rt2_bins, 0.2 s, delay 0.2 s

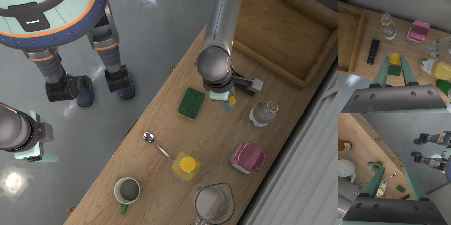R 491 39 349, -1 0 -100, -100 0 1, 59. L 444 478 223, 14 30 -94, 91 -41 1, 30. Camera 624 279 1039, -21 4 -98, 19 98 0

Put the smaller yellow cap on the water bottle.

0 128 128 128 128 128 128 67 130 154 134 129 128 99 255
